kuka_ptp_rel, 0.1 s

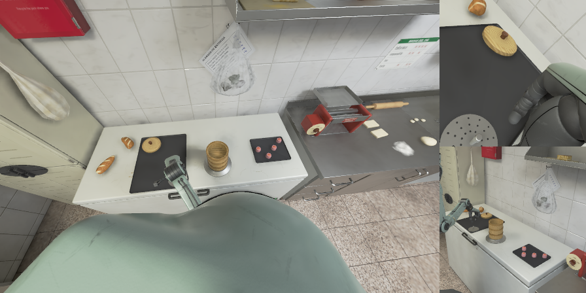R joints -63 -2 111 -7 -72 10, 309 432 118, 2 1 -100, 61 79 2, 20, tips 20 29 149, 20 83 150, 8 52 90, -13 48 80. Torso joints 809. Base. Head 26 56. Camera 94 31 927, 50 25 -83, 44 -90 0

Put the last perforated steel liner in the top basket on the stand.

PTP_REL {A1 -0.08, A2 -0.26, A3 -1.46, A4 0.11, A5 1.78, A6 -0.40}
GRIP(13.3)
SET_thumb({thumb_x -0.1, thumb_y 7.9, thumb_z 0.0})
SET_index({index_x 1.1, index_y -7.6, index_z -1.0})
SET_middle({middle_x 0.0, middle_y -0.4, middle_z -2.6})
SET_ring({ring_x 0.4, ring_y -0.3, ring_z -1.9})
